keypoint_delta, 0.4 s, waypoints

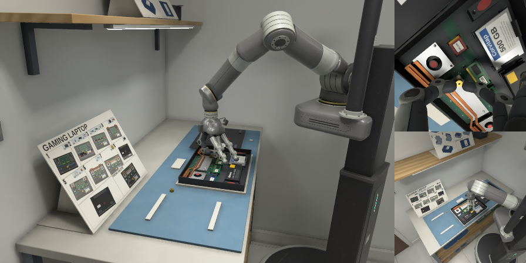R 74 549 1300, 4 100 -6, 62 -7 -79, 10, tips 0 -19 158, 30 126 156, 0 14 160, -30 126 155. Base. Camera 593, 1 32 95, 100 -2 0

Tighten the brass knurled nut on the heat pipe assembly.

R497500496489500493528498528t500497500i500499501m500505500r500499501 B500500500
